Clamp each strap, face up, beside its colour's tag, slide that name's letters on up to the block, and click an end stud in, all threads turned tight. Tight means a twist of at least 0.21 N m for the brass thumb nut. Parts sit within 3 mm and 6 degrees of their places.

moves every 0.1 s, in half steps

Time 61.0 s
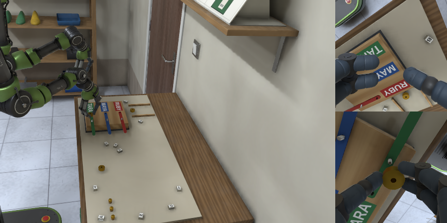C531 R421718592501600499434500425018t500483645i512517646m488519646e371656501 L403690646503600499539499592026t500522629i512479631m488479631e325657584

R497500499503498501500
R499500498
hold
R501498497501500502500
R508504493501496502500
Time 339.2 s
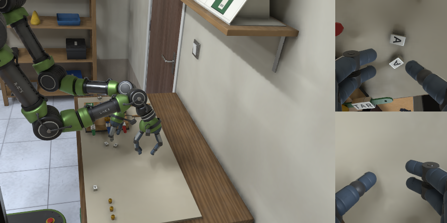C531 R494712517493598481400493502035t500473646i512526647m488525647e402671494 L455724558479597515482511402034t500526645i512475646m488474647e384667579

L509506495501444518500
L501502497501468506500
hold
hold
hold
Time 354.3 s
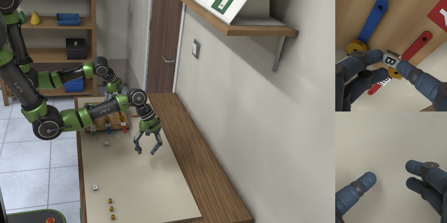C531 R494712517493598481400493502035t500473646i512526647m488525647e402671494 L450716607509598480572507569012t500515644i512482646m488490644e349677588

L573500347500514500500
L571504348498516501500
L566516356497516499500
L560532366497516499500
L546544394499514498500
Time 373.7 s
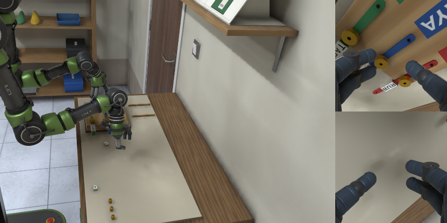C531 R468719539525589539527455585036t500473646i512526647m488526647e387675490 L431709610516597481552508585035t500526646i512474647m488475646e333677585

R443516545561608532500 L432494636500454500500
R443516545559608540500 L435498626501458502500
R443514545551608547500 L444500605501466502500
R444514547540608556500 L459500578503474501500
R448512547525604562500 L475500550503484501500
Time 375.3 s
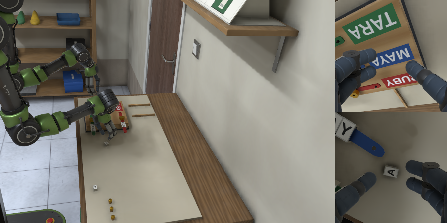C531 R446725560518597513581492442036t500473646i512526647m488526647e382676489 L419709636520597487525508596035t500526646i512474647m488475646e333677582

hold
R499514498
R499530498
R501544497
R501548497500498500500
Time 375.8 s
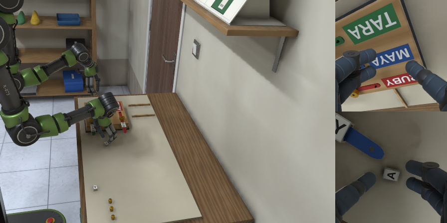C531 R446731560518597513581492442036t500473646i512526647m488526647e382676489 L419709636520597487525508596035t500526646i512474647m488475646e333677582

R500542500
R499532498
R499518498
hold
hold
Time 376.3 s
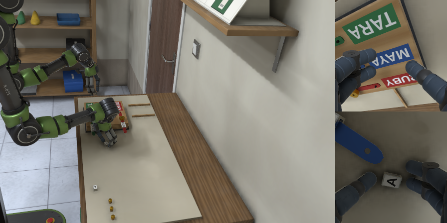C531 R446736560518597513582493443035t500473645i512526647m488526647e382676490 L419709636520597487525508596035t500526646i512474647m488475646e333677582

hold
Rt500508500i500494500m500492500
Rt500511500m500489500
R499502498t500507500i500494500m500495500
Rt500505500i500494500m500495500
Rt500501500i500499500m500499500
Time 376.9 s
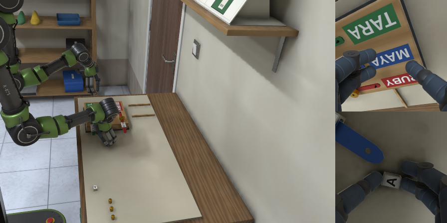C531 R446736560518598513582493443021t500481646i512519647m488518647e382676490 L419709636520597487525508596035t500526646i512474647m488475646e333677582

Rt500505499i500497499m500496499
Rt500508497i500495498m500494498
Rt500510497i500494498m500493498
R499490498500494500500t500508497
R499470498502484499500m500492498
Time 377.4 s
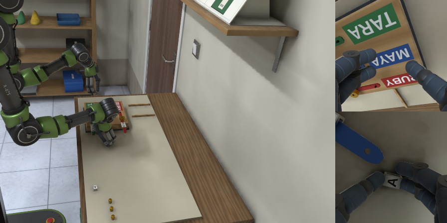C531 R446736560518598513582493443014t500484645i512513645m488518647e382676490 L419709636520597487525508596035t500526646i512474647m488475646e333677582

R499458498506460490500t500505498
R501456497515428478500t500501500i500502501m500493498
R499464494522402461500i500503501
R499470494525390450500
R497474495520386441500t500503499i500501500
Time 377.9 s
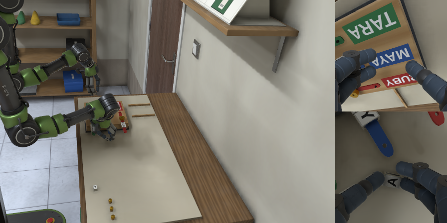C531 R447728560524591534597478489016t500483645i512515646m488517647e380677488 L419709636520597487525508596035t500526646i512474647m488475646e333677582

R498476497510384440500t500505498i500499499m500493497
R499474498496382438500i500498499m500492497
R500472500483382441500t500506498i500498499
R501470502472382445500t500507498i500498500m500491497
R501470502462382448500t500506498
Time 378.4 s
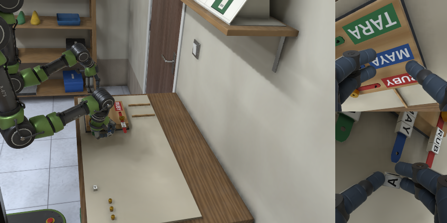C531 R447722560522582553556445562014t500484645i512513645m488517647e378677487 L419709636520597487525508596035t500526646i512474647m488475646e333677582

R501474502455384452500t500506498m500490497
R501478502449384457500
R505480504445384467500
R505486504440384478500
R506492506436386497500
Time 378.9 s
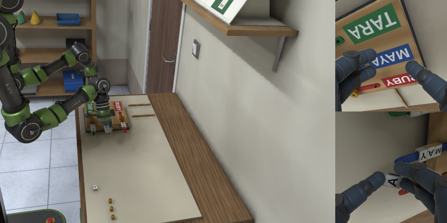C531 R448718561507594534471470591014t500484645i512512645m488517647e382676494 L419709636520597487525508596035t500526646i512474647m488475646e333677582

R508498507433388515500
R508504507436388524500
R507510505445384524500
R504516503461378517500
R503520501479372507500
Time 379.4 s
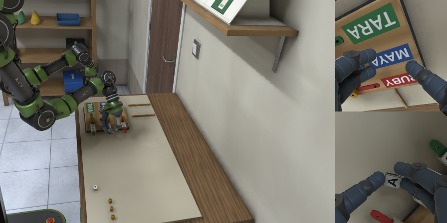C531 R449720561486598487411493544014t500484645i512512645m488517647e389671507 L419709636520597487525508596035t500526646i512474647m488475646e333677582

R503522501492368502500
R503524498500368500500
R504522500502380499500
R504518500502402499500i500499499m500489496
R503510501502434499500
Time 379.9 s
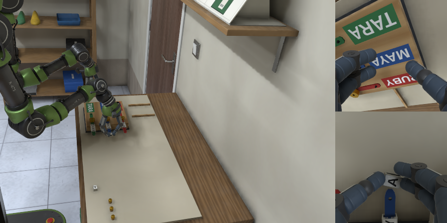C531 R450725562502597477410492457013t500484645i512512645m488517647e382675498 L419709636520597487525508596035t500526646i512474647m488475646e333677582

R502504499502464499500
R499502498t500503500i500502501m500491497
Rt500501500i500504502m500493498
Rt500502500
hold
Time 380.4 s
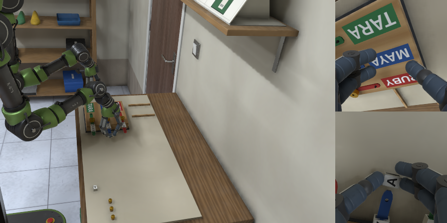C531 R451725562506597478418493443016t500483646i512514646m488517647e381676495 L419709636520597487525508596035t500526646i512474647m488475646e333677582

Rm500494498
hold
R497500502
R493502508500496500500
R492504514
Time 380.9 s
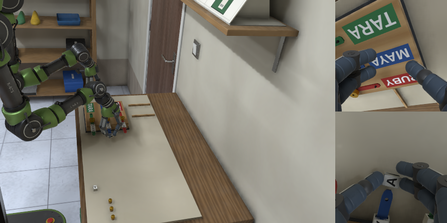C531 R451726562506597478418493443016t500482646i512514646m488517647e381676495 L419709636520597487525508596035t500526646i512474647m488475646e333677582

R490506519
R490504524
R490502526
R488500532
R487500539
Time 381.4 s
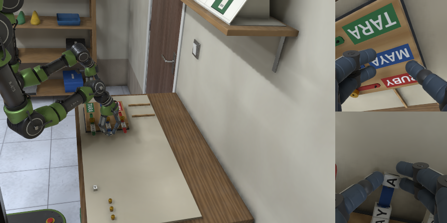C531 R449727568507597478419492442016t500482646i512514646m488516647e382675498 L419709636520597487525508596035t500526646i512474647m488475646e333677582

R487500539
R490500531
R493500520
Rt500504498i500499499
R498500501t500505498i500497499m500494498
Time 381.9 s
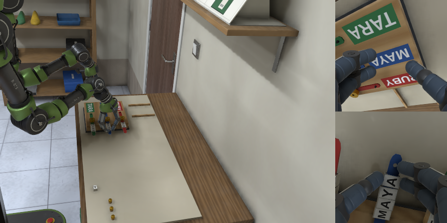C531 R447727574506597478419492442017t500483646i512516646m488516647e383674503 L419709636520597487525508596035t500526646i512474647m488475646e333677582

Rt500506498i500496498m500493497
Rm500493498
hold
Rt500504499i500497499m500495498
Rt500501500i500499500m500498500
Rt500499500i500501500m500501500
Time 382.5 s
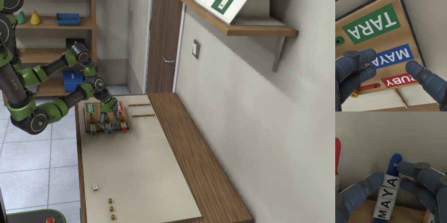C531 R447727574506597478419492442017t500483646i512516646m488517647e383674503 L419709636520597487525508596035t500526646i512474647m488475646e333677582

Rt500498500i500502500m500502500
Rt500496500i500504500m500503500
Rt500495500i500505500m500504500
Rt500493500i500507501m500507500
hold
